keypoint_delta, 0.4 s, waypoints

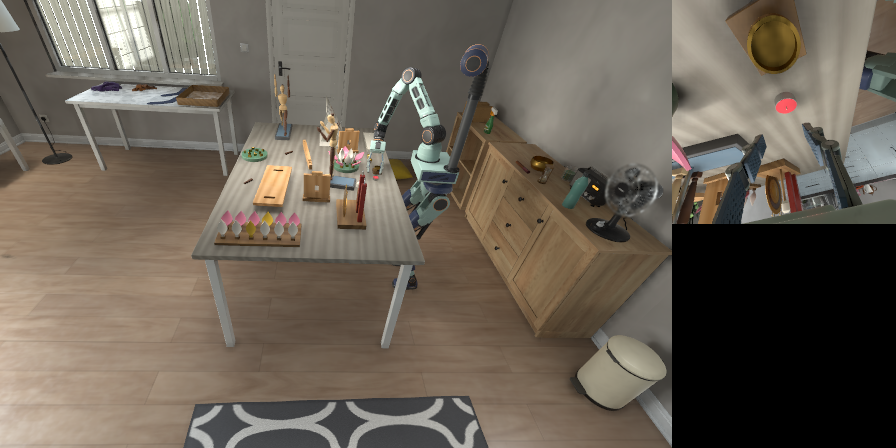R 310 951 1844, -9 77 -64, 99 0 -14, 65. Base. Camera 1024, 4 60 80, 100 -6 0

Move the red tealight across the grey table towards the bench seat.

R518536508500501502499501501
